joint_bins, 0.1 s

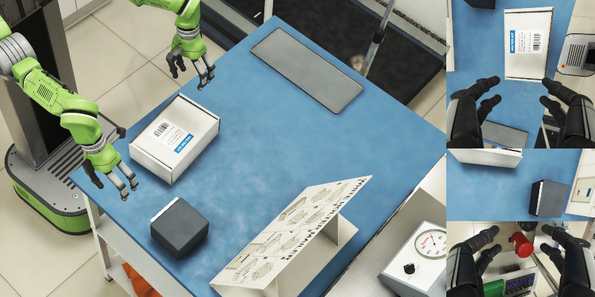R joints 9 -19 79 49 39 -109 24, 571 -257 186, 34 1 -94, 94 5 34, 70, tips 19 -43 147, 18 43 147, -18 43 147, -18 -43 147. L joints -9 -20 81 58 57 -140 67, 512 114 236, 17 -8 -98, -98 -6 -17, 70, tips 19 43 146, 18 -43 147, -18 -42 147, -18 43 147. Torso joints 826. Base. Camera 1182 -739 1581, -29 45 -84, 78 62 7

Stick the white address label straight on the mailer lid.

128 128 128 128 128 128 128 142 128 128 128 128 128 128 128 128 128 128 128 128 130 127 130 129 129 127 127 141 128 128 128 128 128 128 128 128 128 128 128 128 128 128 128 128
